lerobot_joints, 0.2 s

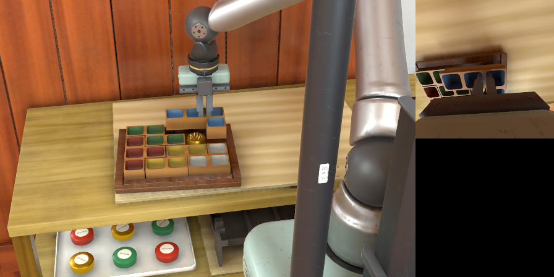R joints 21 46 69 108 -50 63 -105, 463 231 901, 0 0 -100, -10 -100 0, 7. Torso joints 465. Camera -737 407 1622, 83 -13 -54, -16 -99 -1
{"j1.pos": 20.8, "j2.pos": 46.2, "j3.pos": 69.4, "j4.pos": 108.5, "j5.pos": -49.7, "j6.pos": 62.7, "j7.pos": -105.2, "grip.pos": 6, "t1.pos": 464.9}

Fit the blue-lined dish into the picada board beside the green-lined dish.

{"j1.pos": 21.1, "j2.pos": 46.6, "j3.pos": 69.5, "j4.pos": 108.9, "j5.pos": -50.2, "j6.pos": 62.2, "j7.pos": -106.2, "grip.pos": 0, "t1.pos": 464.9}
